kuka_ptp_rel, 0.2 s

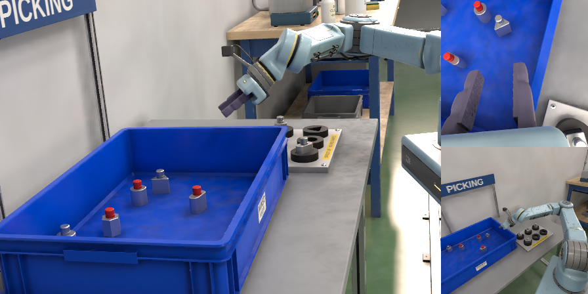R joints 75 88 95 130 67 -71 82, 575 -123 173, 82 7 -56, 9 -100 0, 35. Torso joints 514. Base. Camera 652 1331 542, -4 -95 -30, -99 7 -8

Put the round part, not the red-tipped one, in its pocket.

PTP_REL {A1 -7.89, A2 -0.23, A3 -0.95, A4 -4.02, A5 -1.61, A6 -4.86, A7 6.18}
SET_torso({t1 0.9})
